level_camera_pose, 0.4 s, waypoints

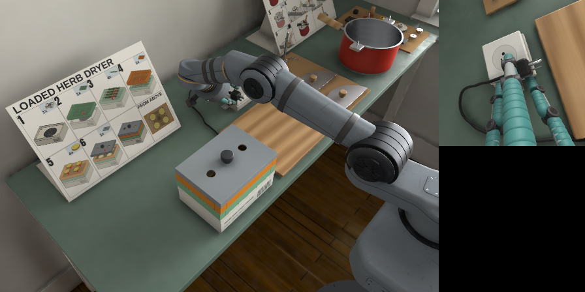R 33 827 982, 36 72 59, 91 -13 -40, 45. Base. Camera 888, 0 74 67, 100 0 0
R508707495536572559591487460045 B500500500

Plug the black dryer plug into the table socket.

R509704495533576557592487463030
